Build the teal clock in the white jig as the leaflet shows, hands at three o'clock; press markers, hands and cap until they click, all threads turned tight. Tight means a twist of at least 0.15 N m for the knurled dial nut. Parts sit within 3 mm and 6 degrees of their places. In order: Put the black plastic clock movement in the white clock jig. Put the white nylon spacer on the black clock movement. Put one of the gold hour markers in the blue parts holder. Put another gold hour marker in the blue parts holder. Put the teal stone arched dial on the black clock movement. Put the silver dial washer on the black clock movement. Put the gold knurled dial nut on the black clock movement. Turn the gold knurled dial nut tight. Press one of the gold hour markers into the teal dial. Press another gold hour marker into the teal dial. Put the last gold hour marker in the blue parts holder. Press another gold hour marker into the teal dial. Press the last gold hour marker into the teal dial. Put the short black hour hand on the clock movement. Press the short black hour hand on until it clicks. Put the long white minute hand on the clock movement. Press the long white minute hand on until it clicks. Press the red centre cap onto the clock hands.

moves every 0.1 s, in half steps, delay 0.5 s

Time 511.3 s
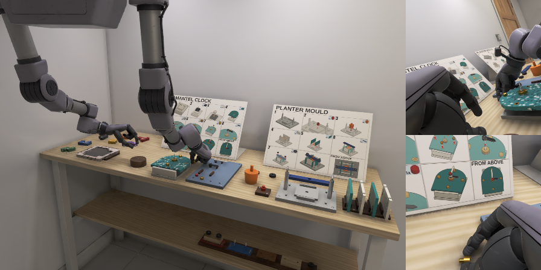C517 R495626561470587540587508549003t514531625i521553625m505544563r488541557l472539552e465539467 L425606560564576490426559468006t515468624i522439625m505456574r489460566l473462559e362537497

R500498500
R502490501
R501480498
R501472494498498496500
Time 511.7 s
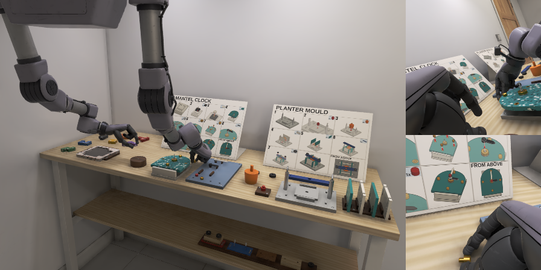C517 R495626561470587540587508549003t515531625i521554626m505544566r488541558l472539553e465539466 L425606560564576490426559468006t515468624i522439625m505456574r489460566l473462559e362537497

R503468488495496490500
R508474479490496482500
R511486469487494476500
R513492463484492472500
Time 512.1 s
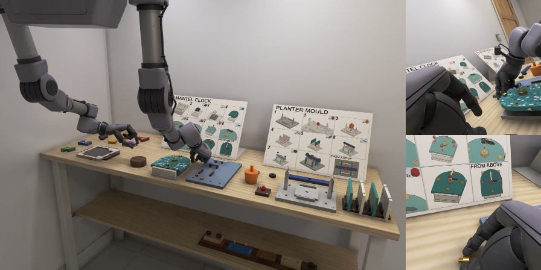C517 R495624561470587540587508549003t515530625i521553626m505544567r488542560l473539554e465538465 L425606560564576490426559468006t515468624i522439625m505456574r489460566l473462559e362537497

R512492461484490469500
R511490462484490469500
R512492461484492469500
R514492462484492469500
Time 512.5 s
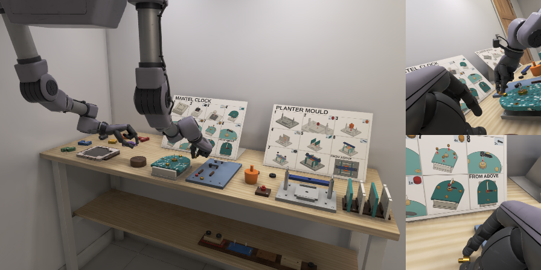C517 R497618557477591534586502551003t515530625i521553626m505544567r488542560l473539554e463538459 L425606560564576490426559468006t515468624i522439625m505456574r489460566l473462559e362537497

R514494462484490469500
R514494462485490470500
R512494461485492470500
R513496459484492469500
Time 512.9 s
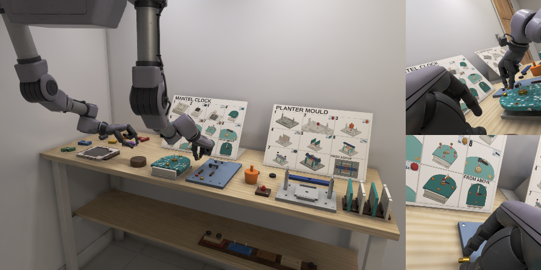C517 R500617549497598522581490557003t515530625i521553626m505544567r488542560l473539554e461537453 L425607560564576490426559468006t515468624i522439625m505456574r489460566l473462559e362537497

R512500461484490469500
R514500462484490469500
R513502459484492469500
R512502461483492471500
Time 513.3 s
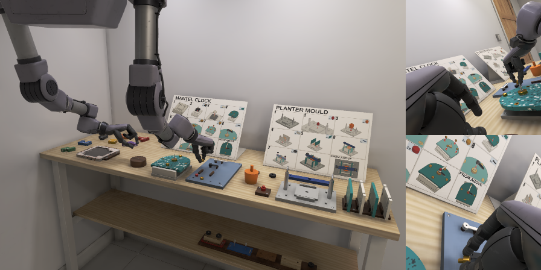C517 R504615540519598511574479564003t515530625i521553626m505544567r488542560l473539554e460536448 L425607560564576490426559468006t515468624i522439625m505456574r489460566l473462559e362537497

R513504459483490471500
R514502462484490469500
R515504460484492469500
R515508460484492469500
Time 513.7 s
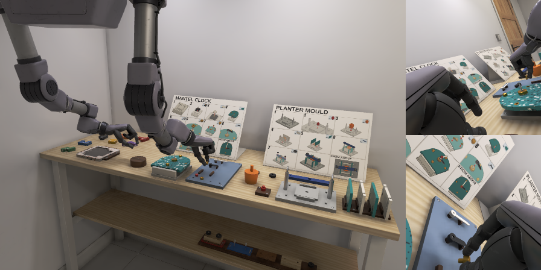C517 R508614530543590500562471573003t515530625i521553626m505544567r488542560l473539554e460535444 L425607560564576490426559468006t515468624i522439625m505456574r489460566l473462559e362537497

R516510458484492469500
R515512460483492471500
R513516459483490471500
R512516465486492473500
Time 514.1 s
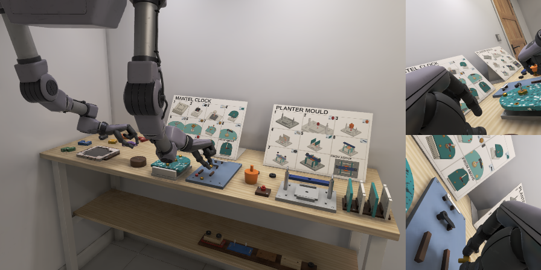C517 R512614521563577492550468581003t515530625i521553626m505544567r488542560l473539554e461534441 L425607560564576490426559468006t515468624i522439625m505456574r489460566l473462559e362537497

R511516469487494478500
R508520479492496486500
R505524487495498492500
R502516497498500496500
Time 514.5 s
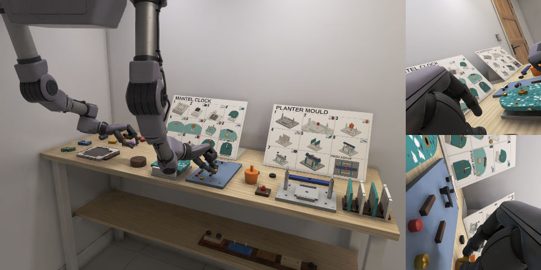C517 R515616513577562489538468587003t515530625i521553626m505544567r488542560l473539554e464534441 L425607560564576490426559468006t515468624i522439625m505456574r489460566l473462559e362537497

R500506500
hold
hold
R500506500
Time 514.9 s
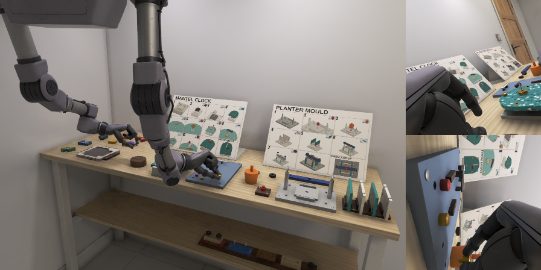C517 R517620507586550488530470591003t515530625i521553626m505544567r488542560l473539554e466535446 L425607560564576490426559468006t515468624i522439625m505456574r489460566l473462559e362537497

R498510499503500499500
R498510499
R498508499
R498508499
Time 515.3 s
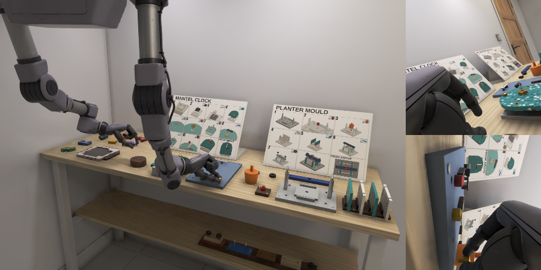C517 R518621506587548488530470591003t515530625i521553626m505544567r488542560l473539554e466536447 L425607560564576490426559468006t515468624i522439625m505456574r489460566l473462559e362537497

R500506500
hold
hold
Rt503506499i499494498m500500501l500500501
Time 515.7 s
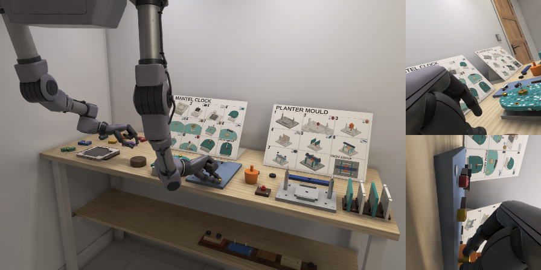C517 R517623506587548488529469590003t515530625i521553626m505544567r488542560l473539554e466536449 L425607560564576490426559468006t515468624i522439625m505456574r489460566l473462559e362537497

Rt501502499i500498499m500500501l500500501
Rt500499500i500501500m500500499l500500499
Rm500500499l500500499
Rt500498500
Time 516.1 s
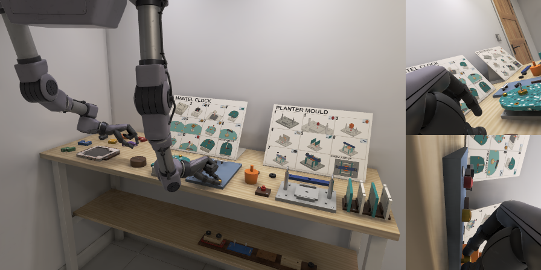C517 R517624506587548488529469590003t513531625i521553626m505544567r488542560l473539554e466537450 L425607560564576490426559468006t515468624i522439625m505456574r489460566l473462559e362537497

Ri500500499
Rt501495500i500503499
Rt502492500i501509499m500500502r500499502l500500502
Rt502489500i501513499m500500505r500499504l500499504
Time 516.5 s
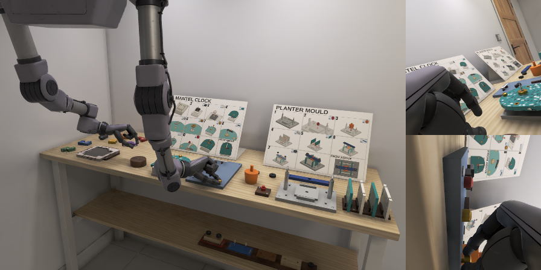C517 R517624506587548488530469590004t513531625i521555627m505544567r488542560l473539554e466537450 L425607560564576490426559468006t515468624i522439625m505456574r489460566l473462559e362537497

Rt503490500i501509500m500500506r500499504l500499505
Rt504491500i501504500m500500505r500499503
R499504497500500500500r500499502l500500502
R498504496t505493501i500499500l500500501
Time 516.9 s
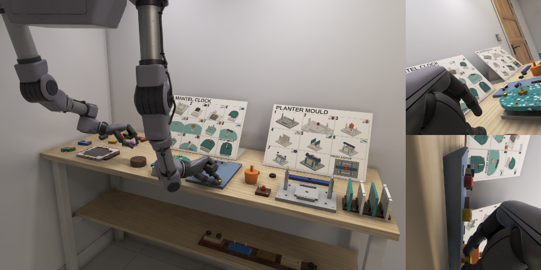C517 R517624506587548488529469590006t513529624i521556626m505544567r488542560l473539553e466537450 L425607560564576490426559468006t515468624i522439625m505456574r489460566l473462559e362537497

Rm500500501r500500501l500500501
Rt506494501
hold
Rt506494502
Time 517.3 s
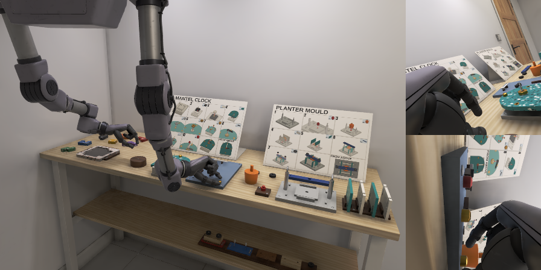C517 R518623507587548488529469591016t513524623i522567625m505543573r489540565l473538558e466537450 L425606560564576490426559468006t515468624i522439625m505456574r489460566l473462559e362537497

R497504498t507494502
hold
hold
hold
Rt508494501
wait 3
Rt509494501
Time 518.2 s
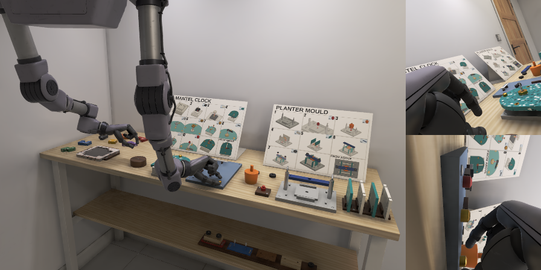C517 R518623507587548488529469591016t514523624i522566625m505543574r489540566l473538559e466537450 L425607560564576490426559468006t515468624i522439625m505456574r489460566l473462559e362537497

hold
hold
Rt509494502
hold
hold
hold
Rt510493500
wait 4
R498496496t510494501
R498482496
R497470498
R496460500
R500460500t494504500
R500468500t492507499
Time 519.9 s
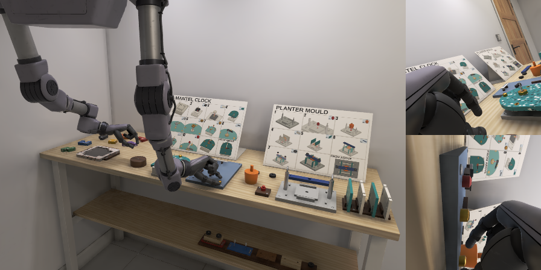C517 R518622507587548488529470591017t517522624i522566625m505543574r489540566l473538559e466536449 L425607560564576490426559468006t515468624i522439625m505456574r489460566l473462559e362537497

R500482500t492507499
R500494500t496506499
hold
hold
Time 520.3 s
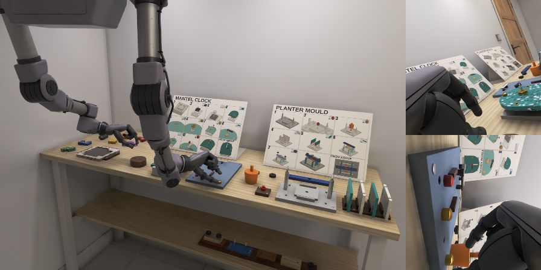C517 R517616506587548488530469591022t524518625i522566625m505543574r489540566l473538559e465534440 L425606560564576490426559468006t515468624i522439625m505456574r489460566l473462559e362537497

hold
Rt500497501i501506502
Rt500485503i502518503
Rt500471501i503530501
